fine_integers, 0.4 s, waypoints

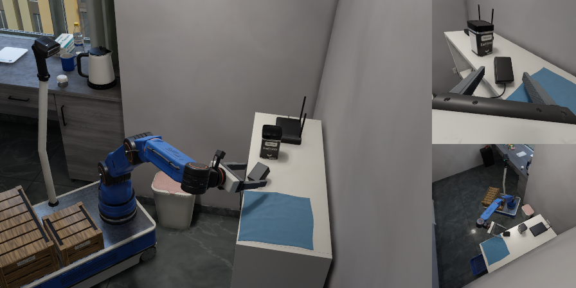R 443 -919 1097, 93 0 -37, 0 -100 0, 102. Camera -439 -1791 2121, 51 63 -59, 80 -59 6
44294,-91934,109711,25982,-4,17625,10200

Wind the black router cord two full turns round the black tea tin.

48862,-91246,107676,26483,1728,18247,10200
